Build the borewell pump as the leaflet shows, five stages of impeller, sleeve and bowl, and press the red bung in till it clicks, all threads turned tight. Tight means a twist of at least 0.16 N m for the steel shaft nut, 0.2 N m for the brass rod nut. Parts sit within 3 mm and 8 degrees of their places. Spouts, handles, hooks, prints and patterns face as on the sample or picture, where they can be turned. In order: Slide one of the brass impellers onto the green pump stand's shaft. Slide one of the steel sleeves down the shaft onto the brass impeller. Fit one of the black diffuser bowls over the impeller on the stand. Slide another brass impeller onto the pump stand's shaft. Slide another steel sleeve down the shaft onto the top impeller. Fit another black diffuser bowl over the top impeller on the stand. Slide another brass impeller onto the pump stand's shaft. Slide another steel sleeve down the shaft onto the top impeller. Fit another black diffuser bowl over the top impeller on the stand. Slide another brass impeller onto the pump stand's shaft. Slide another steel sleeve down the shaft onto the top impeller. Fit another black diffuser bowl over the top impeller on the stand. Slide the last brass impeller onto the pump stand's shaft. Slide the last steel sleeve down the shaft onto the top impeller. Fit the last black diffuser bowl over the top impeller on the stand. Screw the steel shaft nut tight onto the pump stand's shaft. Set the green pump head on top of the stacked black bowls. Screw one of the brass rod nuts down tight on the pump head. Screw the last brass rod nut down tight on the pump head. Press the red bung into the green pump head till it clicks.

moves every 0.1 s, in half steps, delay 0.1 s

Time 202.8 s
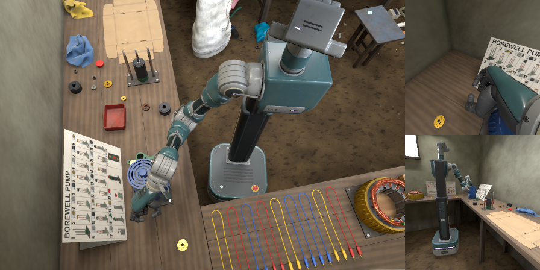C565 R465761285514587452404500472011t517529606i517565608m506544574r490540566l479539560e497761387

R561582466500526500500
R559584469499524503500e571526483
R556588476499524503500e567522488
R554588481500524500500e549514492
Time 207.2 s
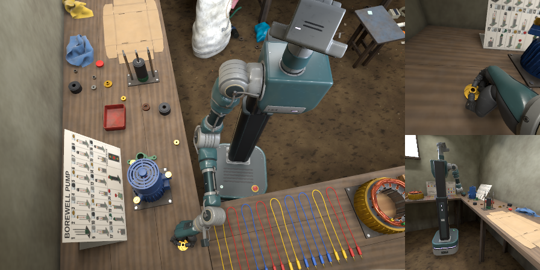C565 R490812269492587451401500515005t518532606i518560607m506543573r490540565l479539559e516767373

Rt500507497i501493497m500500497r500500497
R503494501m500500497r500500497l501501498
R503490501m500500497l500500498
R503478501m500500497r500500497l500500498
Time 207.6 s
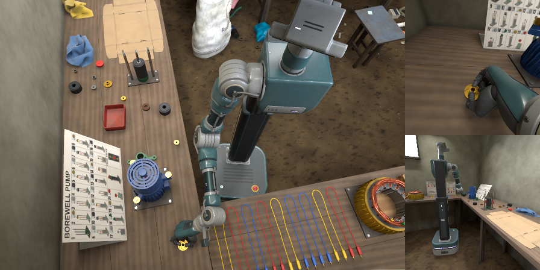C565 R490811269492587451401500515004t518533606i518560608m506544569r491540561l479540556e516767373

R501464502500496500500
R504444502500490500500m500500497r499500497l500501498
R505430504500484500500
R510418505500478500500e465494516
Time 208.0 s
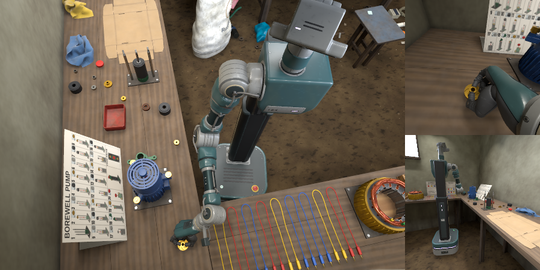C565 R491803269495587450401500510004t518533606i518560608m506544566r490540558l479540553e513767375

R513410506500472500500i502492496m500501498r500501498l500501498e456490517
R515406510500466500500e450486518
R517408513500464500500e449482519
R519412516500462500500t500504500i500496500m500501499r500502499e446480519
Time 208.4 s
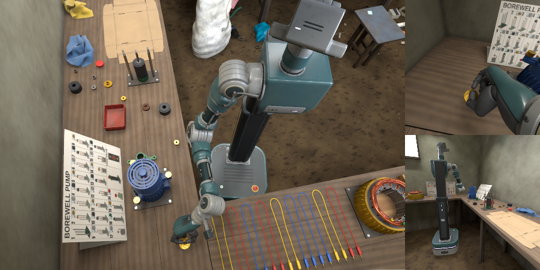C565 R493785270505587451401500489000t518538603i520553604m506545563r490541556l478541551e504764378

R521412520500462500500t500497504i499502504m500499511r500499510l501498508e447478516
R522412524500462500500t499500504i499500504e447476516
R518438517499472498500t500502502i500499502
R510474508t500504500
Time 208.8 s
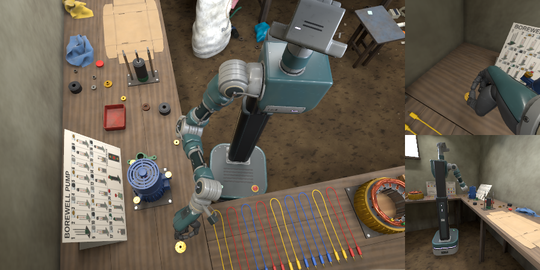C565 R498767275518587453407500464000t517538606i519553608m506543573r490540565l479539558e494760381

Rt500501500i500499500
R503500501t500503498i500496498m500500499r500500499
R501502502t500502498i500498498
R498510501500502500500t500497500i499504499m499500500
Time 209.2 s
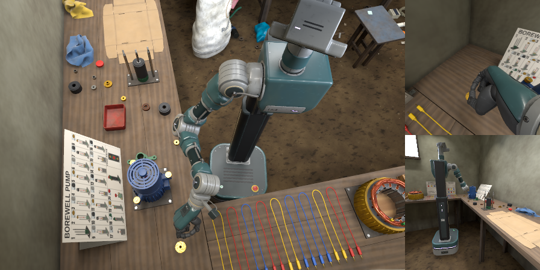C565 R499766275520587454408500461000t517540606i519552608m506543573r490540566l479539559e494760381

R493526500500506500500t500490500i499511500m500500501r500500501
R489546497500510500500t500488502i498513501r500500501
R484564496500512500500
R479580496498516501500t500496500e521512515
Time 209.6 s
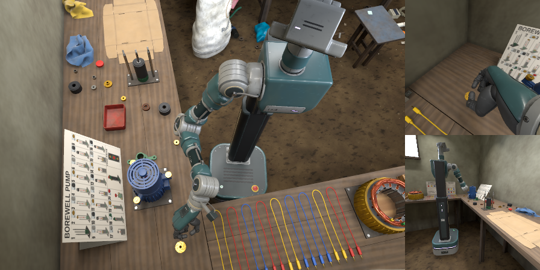C565 R496773274518587453406501466008t517530607i518563608m506543574r490540566l479539559e497761383

R477592497498520501500e525512515
R477596500499522503500e528514509
R479588501501520502500e530512503
R482574501500516500500
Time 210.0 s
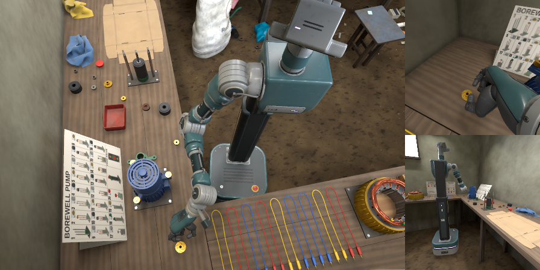C565 R491792273510587451402500479011t517528606i517566608m506543574r490540566l479539559e502764385

R487554501500512500500
R492536502500508500500
R497518502
R499506503
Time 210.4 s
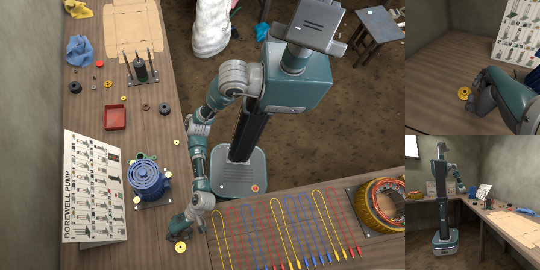C565 R488802273507587451401500486011t517528606i517566608m506543574r490540566l479539559e506765385

hold
hold
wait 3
R503502498500502500500
R502508492500504500500
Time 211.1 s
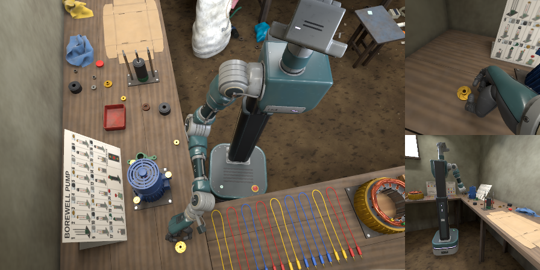C565 R488803273507587451401500486011t517528606i517566608m506543574r490540566l479539559e506765384

R504516484500508500500
R505522478498508501500
R505526478498508501500
R504526484500508500500
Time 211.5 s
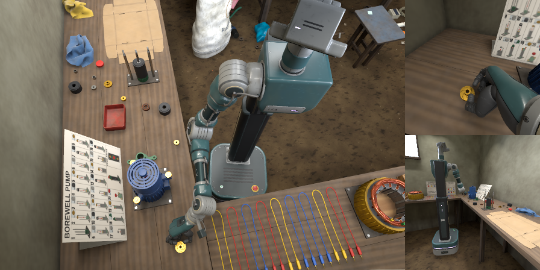C565 R488807269505587450400500491011t517528606i517566608m506543574r490540566l479539559e510766379

R503524489
R504518495
R503512501
R501506502
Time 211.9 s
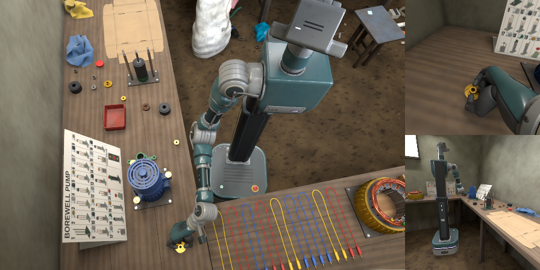C565 R489811267504587450400501494011t517528606i517566608m506543574r490540566l479539559e512766377

hold
R501502502
hold
Ri500501500
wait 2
R501502502
R501504502
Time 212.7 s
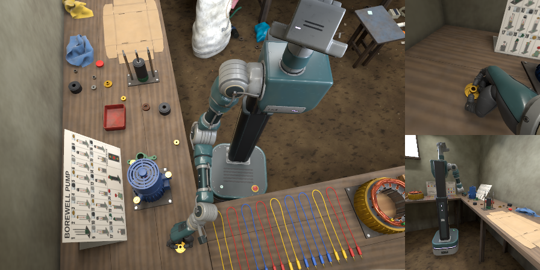C565 R488812267503587450400500494011t518529606i518565607m506543574r490540566l479539559e512766377

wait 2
R502502503t500505500i500496501
R499500503
hold
R502500503i501495500
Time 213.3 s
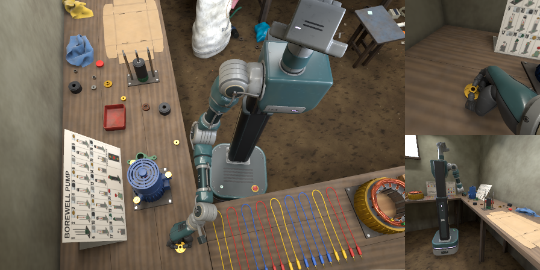C565 R488812267503587450400500494005t518532606i518562608m506543574r490540566l479539559e512766377

Rt500497500i501495500
Rt500498500i500499500
Rt500502498i500498498m500500499r500500499l500500499
Rt500507497i500497497m500500497r500500497l500500497
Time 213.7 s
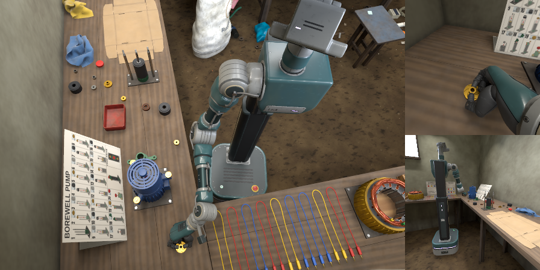C565 R488812267503587450400500494006t518531606i518560607m506543574r490540566l479539559e512766377

R503498501t501508497i501495497
R501494502m500500497r500500497e493498497
R501490502t500505499i501495499m500500497r500500497l501501498e492498498
R501478502t500502499i500497499m500500497l501501498e491498501
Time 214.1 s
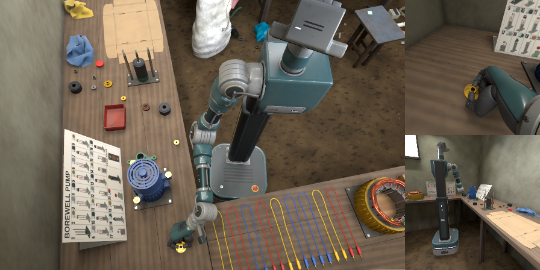C565 R488811267503587450400500494004t518533606i518560608m507543570r490540562l479540556e511766377

R504462502500498500500m500500497r500500497l500501498e489498502
R505442504498492501500m500500497l500500498e480494510
R505428509498484501500i501496498m500500497r500501498l500500498e470490516
R508414514500476500500t500503499i501495498r500501498l500501498e457486521
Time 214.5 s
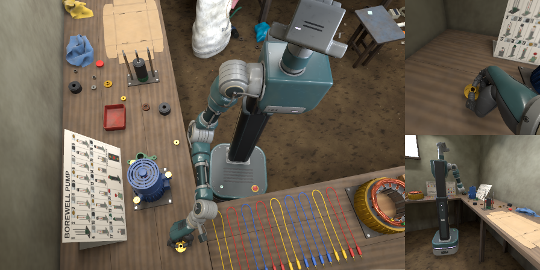C565 R489801268506586450401500488004t518533606i518560608m507544566r490540559l479540553e507765379

R513406518500470500500t500504498i501494497m500501498e446482523
R517402520500464500500t500505498m500501498r500501498l500501498e440476524
R518400522500462500500t500506497i501493496e436470522
R519398524500460500500m500501498e433464517
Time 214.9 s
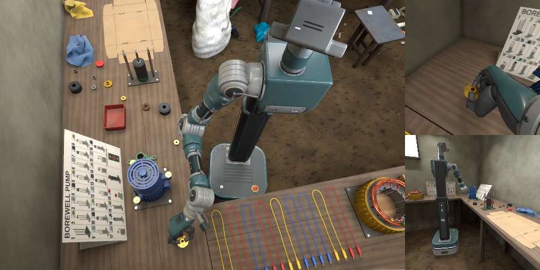C565 R492781272517587453406500465004t518533606i518560608m507544564r490541557l478542551e496761384

R523400523500460500500r499501499e433460512
R524400525500460500500e433458510
R525402527500460500500r499501499e436454506
R529404529500460500500e441454503
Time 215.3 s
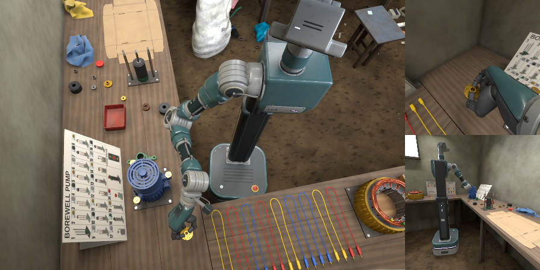C565 R497761277529587460420500440005t518533606i518560608m507545562r490542556l478542551e482752386

R532404530500462500500e445452498
R535406530499462498500
R535410530499464498500
R532424530502468499500
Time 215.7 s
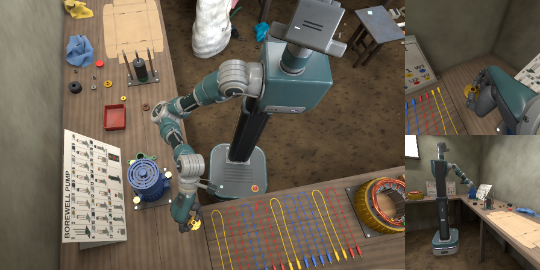C565 R504742284539587469439500421005t518533606i518560608m507545562r490542556l478542551e473743385

R526438524500474500500
R519458516500482500500
R514472512500488500500
R509486507
